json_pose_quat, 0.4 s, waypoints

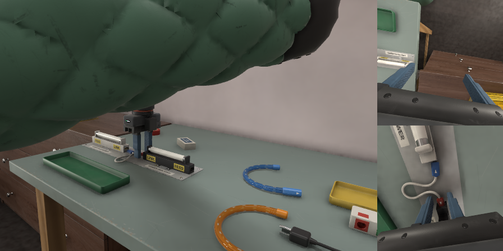R 749 42 20, 0 0 -100, 100 6 0, 32. L 643 420 221, 0 0 -100, 0 100 0, 110. Camera 272 -529 269, 76 62 -21, 64 -77 4
{"right": {"position": [0.749, 0.042, 0.020], "rotation": [0.000, -0.685, -0.729, 0.002], "gripper": 0.032}, "left": {"position": [0.643, 0.420, 0.221], "rotation": [0.001, 0.000, -1.000, 0.001], "gripper": 0.110}}

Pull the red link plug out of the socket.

{"right": {"position": [0.749, 0.041, 0.020], "rotation": [-0.003, -0.685, -0.729, 0.000], "gripper": 0.000}, "left": {"position": [0.642, 0.420, 0.221], "rotation": [0.000, 0.000, -1.000, 0.000]}}
